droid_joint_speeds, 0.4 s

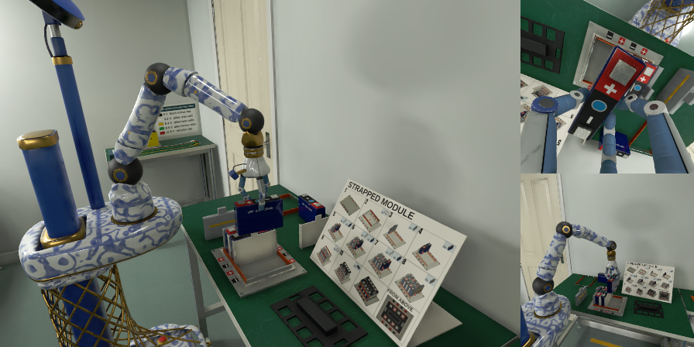R joints 23 24 -23 97 10 60 -132, 411 -308 237, 0 -2 -100, 13 99 -2, 33, tips 0 -37 147, 13 12 143, -13 12 143. Torso joints 581. Base. Camera 33 -1170 665, 39 86 -34, 90 -43 -6

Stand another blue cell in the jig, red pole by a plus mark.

[0.18, 0.29, 0.14, 0.19, 0.11, -0.49, -0.36, 0.90, 0.000, -0.003, 0.003, -0.044, 0.019, -0.020, 0.043, 0.020, -0.022, 0.000, 0.000, 0.000, 0.000]
